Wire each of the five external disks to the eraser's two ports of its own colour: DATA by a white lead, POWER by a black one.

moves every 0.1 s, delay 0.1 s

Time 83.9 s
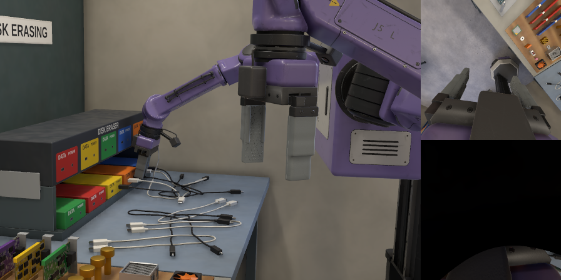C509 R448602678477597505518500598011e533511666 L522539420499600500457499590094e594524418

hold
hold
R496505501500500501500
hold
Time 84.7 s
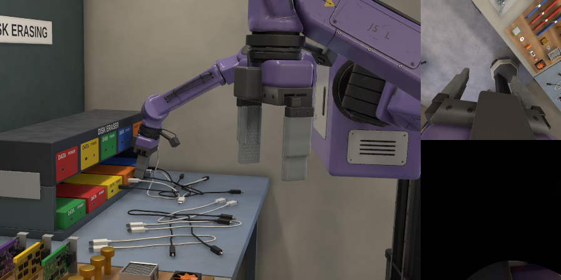C509 R448602678477597505518500598011e534510666 L521540420500600500457500590094e594524418

R498505500500500500500
hold
R499503501
hold
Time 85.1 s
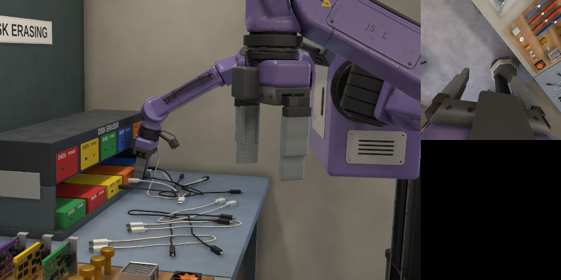C509 R447604678477597504518500598023e534510666 L520540421500600500457500590094e594524418

hold
hold
hold
hold
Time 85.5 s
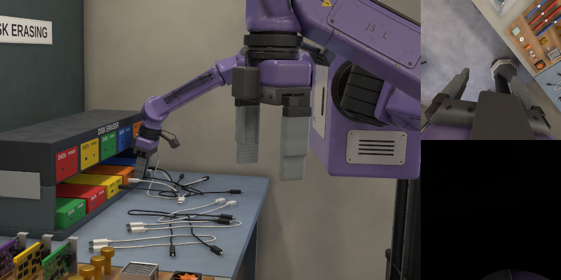C509 R448603678477597504518500598023e534510666 L520540420500600500457500590094e594524418

R501493500
R505484498500499500500
R512475493500491501500
R520473486500482501500
